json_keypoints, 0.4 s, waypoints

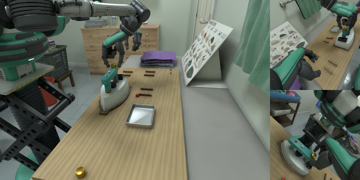R 443 44 153, -4 -1 -100, -98 -17 4, 16, tips 15 25 124, 15 69 126, 7 44 73, -10 40 64, -22 40 57. L 452 311 155, -13 -23 -96, -87 49 0, 36, tips 15 -21 125, 24 -73 126, 7 -72 126, -10 -40 66, -21 -39 59. Base. Camera 669 -533 364, -21 85 -48, 98 21 -4
{"right": {"points": [448.0, 45.3, 273.2, 460.7, 47.4, 152.5, 424.8, 41.1, 154.1], "thumb": [15.1, 24.6, 124.4], "index": [15.5, 68.6, 125.8], "middle": [6.7, 43.5, 72.5], "ring": [-10.0, 40.3, 64.3], "little": [-21.7, 39.7, 57.2]}, "left": {"points": [466.8, 339.2, 270.5, 427.0, 325.2, 154.7, 476.0, 297.5, 154.9], "thumb": [15.1, -21.1, 124.5], "index": [24.0, -72.6, 125.5], "middle": [6.6, -72.2, 125.7], "ring": [-9.7, -39.9, 66.1], "little": [-21.5, -39.0, 59.5]}, "base": [0.0, 0.0, 0.000]}

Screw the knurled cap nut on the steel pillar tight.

{"right": {"points": [446.8, 48.5, 273.7, 457.6, 56.8, 153.1, 428.6, 34.3, 154.5], "thumb": [15.0, 24.8, 124.2], "index": [15.4, 68.5, 125.8], "middle": [6.7, 44.0, 73.8], "ring": [-10.0, 40.2, 65.6], "little": [-21.7, 39.7, 59.2]}, "left": {"points": [466.9, 339.9, 271.3, 427.2, 325.8, 155.5, 476.2, 298.1, 155.7], "thumb": [15.1, -21.2, 124.5], "middle": [7.0, -72.5, 125.7], "ring": [-9.7, -39.9, 65.9], "little": [-21.3, -38.9, 59.5]}}
